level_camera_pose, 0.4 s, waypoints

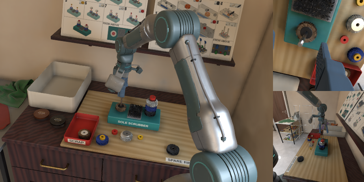R 2 673 1016, 0 100 0, -12 0 -99, 68. Camera 855, 6 54 84, 99 -11 0
R501668504500600500488500401068

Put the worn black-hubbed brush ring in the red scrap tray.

R501693505
